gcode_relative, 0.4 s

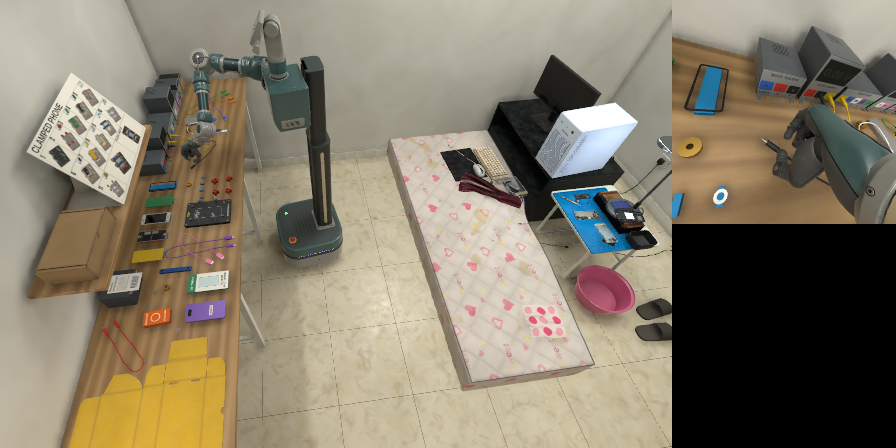R 539 -81 36, 14 18 -97, 80 -60 1, 8, tips 17 31 107, 18 64 108, 6 44 74, -10 40 66, -21 39 60. Base. Camera 194 1417 1305, -15 -58 -80, -96 27 -1

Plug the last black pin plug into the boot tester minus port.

G91 G1 X0.3 Y0.9 Z-1.1 A-0.4 B0.0 C0.4 S8.7
